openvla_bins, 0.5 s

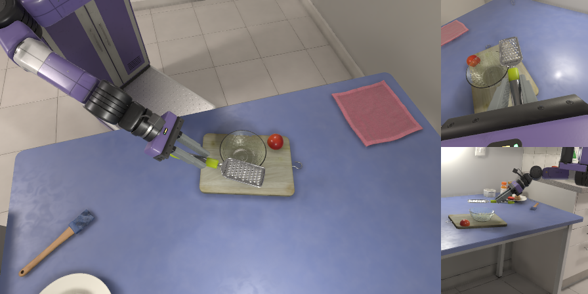R -49 31 650, 73 49 47, -27 85 -46, 24. Camera 704, 1 -46 -89

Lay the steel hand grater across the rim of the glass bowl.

152 81 153 129 132 136 0
